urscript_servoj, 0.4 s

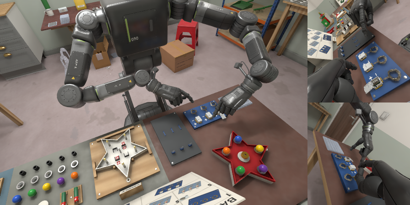R joints 53 33 -86 123 4 -50 58, 377 58 843, 28 30 -91, 62 67 41, 0, tips 33 78 94, 28 110 121, 5 40 64, -10 38 59, -22 37 54. L joints 74 49 -83 78 114 -65 -72, 500 227 839, 0 0 -100, 0 100 0, 72, tips 15 12 123, 15 -105 124, 7 -44 74, -10 -41 66, -21 -39 60. Torso joints 280. Base. Camera 817 -205 1420, -65 20 -74, 37 93 -8
servoj([0.9288, 0.5740, -1.5088, 2.1543, 0.0694, -0.8796, 1.0165]) # right
rq_move(255) # right
set_thumb([0.033, 0.078, 0.094]) # right
set_index([0.028, 0.110, 0.121]) # right
set_middle([0.005, 0.040, 0.064]) # right
set_ring([-0.010, 0.038, 0.059]) # right
set_little([-0.022, 0.037, 0.054]) # right
servoj([1.2924, 0.8559, -1.4411, 1.3598, 1.9981, -1.1376, -1.2514]) # left
rq_move(64) # left
set_thumb([0.015, 0.012, 0.123]) # left
set_index([0.015, -0.105, 0.124]) # left
set_middle([0.007, -0.044, 0.074]) # left
set_ring([-0.010, -0.041, 0.066]) # left
set_little([-0.021, -0.039, 0.060]) # left
set_torso([0.280])
set_base([0.000, 0.000, 0.0000])

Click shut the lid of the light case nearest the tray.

servoj([0.9223, 0.3742, -1.5044, 1.9543, 0.0465, -0.8888, 1.0198]) # right
set_index([0.029, 0.110, 0.121]) # right
set_middle([0.005, 0.039, 0.065]) # right
servoj([1.2953, 0.8317, -1.4753, 1.3127, 2.0210, -1.1190, -1.2891]) # left
rq_move(140) # left
set_thumb([0.015, -0.010, 0.115]) # left
set_index([0.015, -0.087, 0.120]) # left
set_middle([0.006, -0.044, 0.075]) # left
set_little([-0.021, -0.039, 0.059]) # left
